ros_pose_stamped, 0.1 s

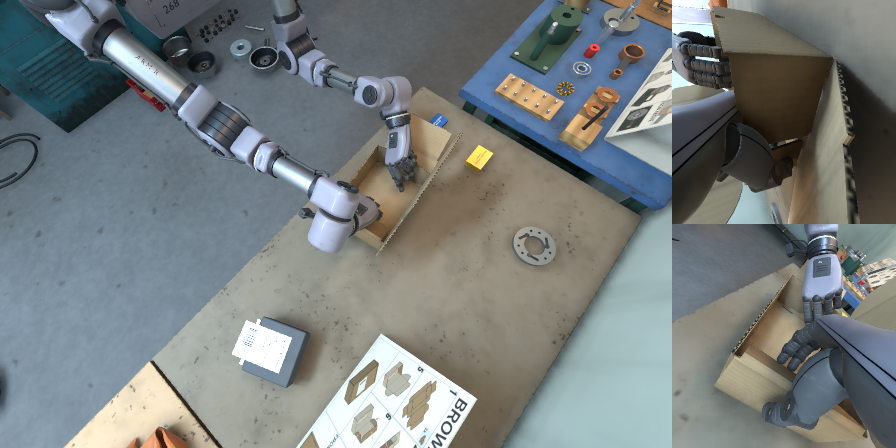R 585 -48 47, -1 3 -100, -14 99 3, 49, tips 15 14 125, 23 79 125, 5 79 125, -14 79 122, -35 79 109. L 603 171 28, 73 20 -65, -18 98 10, 22, tips 13 -41 121, 25 -101 126, 5 -55 112, -12 -43 54, -28 -40 51. Base. Camera 783 -271 802, -28 22 -93, 71 70 -5
right_pose: {position: {x: 0.5848, y: -0.0484, z: 0.0470}, orientation: {x: 0.071, y: -0.997, z: -0.017, w: 0.002}}
right_gripper: {position: 0.0493}
right_thumb: {thumb_x: 0.0152, thumb_y: 0.0143, thumb_z: 0.1245}
right_index: {index_x: 0.0234, index_y: 0.0787, index_z: 0.1252}
right_middle: {middle_x: 0.0050, middle_y: 0.0786, middle_z: 0.1251}
right_ring: {ring_x: -0.0137, ring_y: 0.0792, ring_z: 0.1215}
right_little: {little_x: -0.0348, little_y: 0.0791, little_z: 0.1093}
left_pose: {position: {x: 0.6034, y: 0.1714, z: 0.0275}, orientation: {x: -0.060, y: 0.906, z: 0.081, w: 0.411}}
left_gripper: {position: 0.0217}
left_thumb: {thumb_x: 0.0129, thumb_y: -0.0415, thumb_z: 0.1206}
left_index: {index_x: 0.0255, index_y: -0.1013, index_z: 0.1258}
left_middle: {middle_x: 0.0050, middle_y: -0.0550, middle_z: 0.1123}
left_ring: {ring_x: -0.0118, ring_y: -0.0430, ring_z: 0.0544}
left_little: {little_x: -0.0277, little_y: -0.0398, little_z: 0.0510}
base: {forward: 0.0000, left: 0.0000, turn_left: 0.000}

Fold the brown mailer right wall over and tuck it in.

right_pose: {position: {x: 0.5839, y: -0.0489, z: 0.0460}, orientation: {x: 0.071, y: -0.997, z: -0.015, w: 0.001}}
right_gripper: {position: 0.0477}
right_thumb: {thumb_x: 0.0157, thumb_y: 0.0162, thumb_z: 0.1245}
right_index: {index_x: 0.0234, index_y: 0.0785, index_z: 0.1252}
right_middle: {middle_x: 0.0050, middle_y: 0.0787, middle_z: 0.1254}
right_ring: {ring_x: -0.0140, ring_y: 0.0785, ring_z: 0.1215}
right_little: {little_x: -0.0352, little_y: 0.0789, little_z: 0.1093}
left_pose: {position: {x: 0.6021, y: 0.1714, z: 0.0220}, orientation: {x: -0.059, y: 0.907, z: 0.081, w: 0.409}}
left_gripper: {position: 0.0055}
left_thumb: {thumb_x: 0.0159, thumb_y: -0.0545, thumb_z: 0.1147}
left_index: {index_x: 0.0247, index_y: -0.0938, index_z: 0.1280}
left_middle: {middle_x: 0.0050, middle_y: -0.0470, middle_z: 0.1069}
left_ring: {ring_x: -0.0116, ring_y: -0.0421, ring_z: 0.0562}
left_little: {little_x: -0.0274, little_y: -0.0395, little_z: 0.0513}
